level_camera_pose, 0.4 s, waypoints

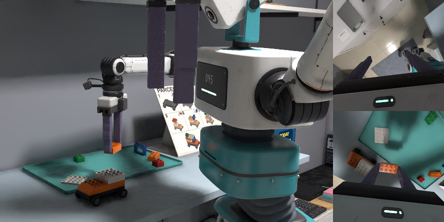R -167 382 1410, 0 100 0, 31 0 95, 62. L 4 79 606, 0 100 0, -27 0 96, 128. Base. Camera 507, 0 18 98, 100 -2 0
R458596603500600500531500595062 L501520402500600500473500596128 B500500500

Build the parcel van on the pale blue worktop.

R457597579500600500569500572052
